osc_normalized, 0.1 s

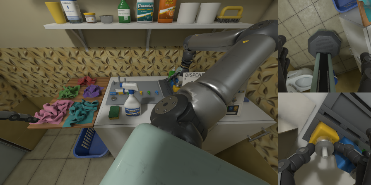R 114 -748 956, 2 -1 -100, 94 -34 2, 31, tips 0 -25 145, 23 78 145, 0 23 146, -23 78 145. L 484 29 1132, 0 0 -100, 0 -100 0, 126, tips 0 76 145, 23 -74 147, 0 -74 147, -23 -74 147. Base. Head -61 42. Camera 93 -75 1408, 36 -64 -68, -87 -49 0

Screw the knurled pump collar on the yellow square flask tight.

[0.000, 0.000, 0.000, 0.000, 0.000, 0.000, 0.48, 0.000, -0.007, 0.000, 0.000, 0.000, 0.000, 0.000, 0.006, 0.001, 0.000, 0.000, 0.000, 0.000, 0.000, 0.000, 0.000, 0.000, 0.000, -1.00, 0.000, 0.000, 0.000, 0.000, 0.000, 0.000, 0.000, 0.000, 0.000, 0.000, 0.000, 0.000, 0.000, 0.000, 0.000, 0.000, 0.000]
